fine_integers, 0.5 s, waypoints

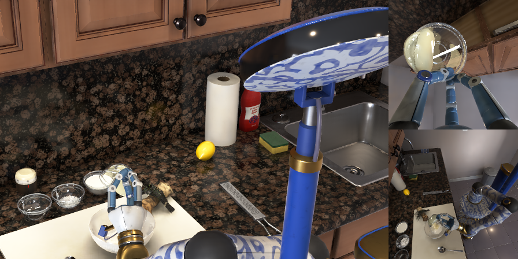R 443 261 256, 76 -28 58, -39 52 76, 4, tips 0 -8 144, -9 8 142, -11 -2 146. Camera -767 849 1100, 74 -48 -47, -53 -85 3
44327,26130,25579,6863,6940,7936,428,0,-779,14433,-852,841,14225,-1051,-169,14641

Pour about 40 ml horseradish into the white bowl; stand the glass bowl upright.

43499,26396,29222,6376,6352,8101,2560,-400,520,13658,-2380,-1441,12200,2942,-283,11742
